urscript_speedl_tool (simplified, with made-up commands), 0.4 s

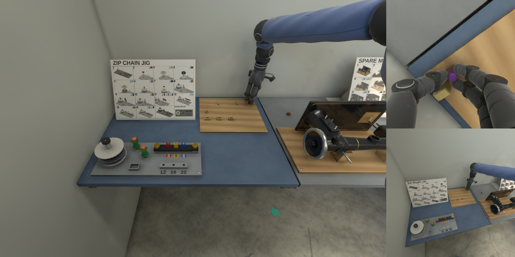R 336 547 846, 0 100 1, -65 1 -76, 7, tips 0 -16 177, 15 14 179, -15 13 179. Base. Head -5 43. Camera 593, 0 68 73, 100 0 0

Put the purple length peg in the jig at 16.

speedl(in_tool([-0.001, -0.001, -0.014, 0.00, 0.00, 0.00]), a=5)
rq_move(255)
set_thumb([0.000, 0.019, -0.007])
set_index([0.000, -0.009, -0.004])
set_middle([0.000, 0.000, -0.003])
set_base([0.000, 0.000, 0.000])
set_head([0.00, 0.00])
